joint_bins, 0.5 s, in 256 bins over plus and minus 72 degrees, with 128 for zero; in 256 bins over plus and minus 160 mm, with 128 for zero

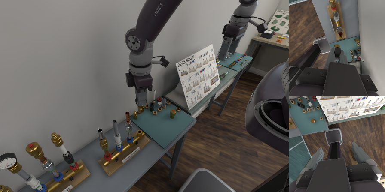R joints -13 1 20 125 0 34 13, 327 -125 383, 0 0 -100, 0 -100 0, 94. L joints 18 24 25 98 0 32 45, 426 309 306, 0 0 -100, 89 -45 0, 17. Torso joints 945. Base. Camera 124 585 677, 54 -53 -65, -69 -72 1

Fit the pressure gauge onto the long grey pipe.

128 128 128 128 128 128 128 255 143 138 119 111 129 145 148 0 128 128 128 128
